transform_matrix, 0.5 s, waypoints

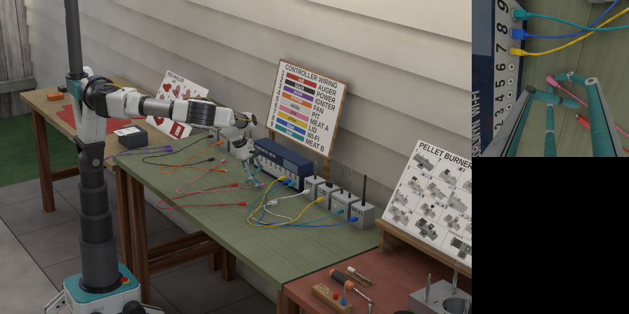R 618 -348 17, 40 -13 -91, -86 27 -42, 46, tips 0 53 154, 15 8 200, -16 8 199. Base. Camera -837 -2693 1330, 45 80 -40, 87 -50 0
matrix: -0.304 -0.864 0.401 0.618 -0.953 0.274 -0.130 -0.348 0.002 -0.421 -0.907 0.017; gripper: 0.046; thumb: 0.000 0.053 0.154; index: 0.015 0.008 0.200; middle: -0.016 0.008 0.199
base: 0.000 0.000 0.000

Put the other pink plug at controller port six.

matrix: -0.303 -0.864 0.402 0.618 -0.953 0.274 -0.130 -0.348 0.002 -0.423 -0.906 0.017; gripper: 0.024; index: 0.005 0.003 0.200; middle: -0.006 0.004 0.200
